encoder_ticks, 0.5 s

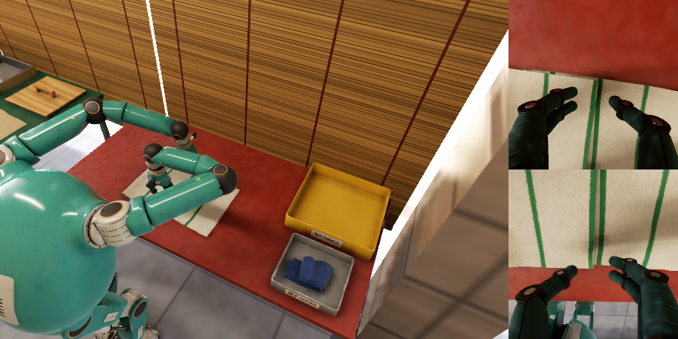R joints 107 67 -80 134 -87 81 -4, 357 -134 82, -1 1 -100, 8 -100 -1, 45, tips 0 -32 145, 12 31 147, -12 31 147. L joints 131 11 -108 59 -71 65 -17, 569 -131 81, 24 1 -97, 5 -100 0, 45, tips 0 32 145, 12 -30 147, -12 -31 146. Torso joints 414. Base. Camera -273 -803 1135, 64 28 -72, 45 -89 4
3266,2809,1142,3568,1057,2966,2002,45,0,-32,145,12,31,147,-12,31,147,3541,2177,823,2714,1243,2787,1860,45,0,32,145,12,-30,147,-12,-31,146,414,0,0,2048

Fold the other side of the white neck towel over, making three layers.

3265,2812,1142,3570,1056,2965,2000,45,0,-32,145,12,31,147,-12,31,147,3540,2173,823,2710,1243,2789,1860,45,0,32,145,12,-31,147,-12,-31,146,414,2,-16,2049
